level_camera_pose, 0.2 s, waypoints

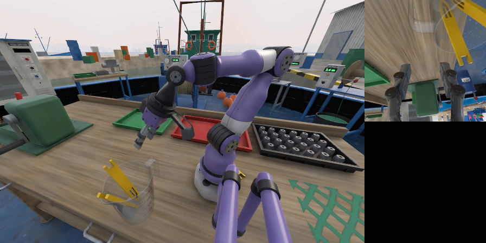R -108 221 283, -47 88 10, -39 -10 -91, 42. Camera 432, 0 50 87, 100 0 0
R473555321453588510461490409042

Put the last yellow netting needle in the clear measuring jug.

R479559327468594510453493412052
